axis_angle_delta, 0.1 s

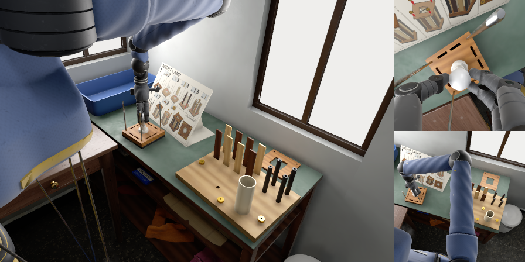R 677 178 878, -2 2 -100, -68 -74 0, 35, tips 0 -30 177, 15 28 178, -15 27 178. Camera -178 -670 1611, 70 44 -56, 56 -83 5

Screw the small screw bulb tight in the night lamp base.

position: 0.1 -0.1 0.0; rotation: -0.02 0.01 -1.00 25.5; gripper: 2.0; thumb: 0.0 1.3 -0.4; index: 0.0 -0.9 -0.2; middle: 0.0 -0.8 -0.2
